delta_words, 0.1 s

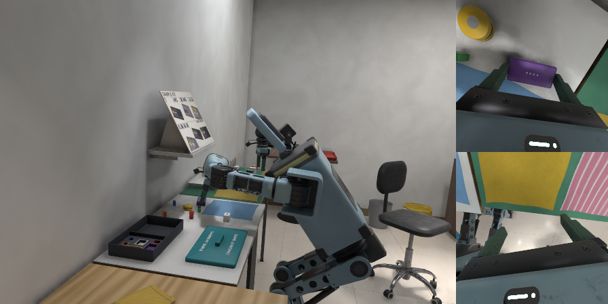R 219 428 2084, 0 100 -1, -14 1 99, 110. L -106 564 1830, -31 95 -2, -2 1 100, 92. Base. Camera 1352, 1 16 99, 100 -6 0

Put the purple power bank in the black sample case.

R right 0 L left 1 up 18 near 1 tipleft 4 close 10
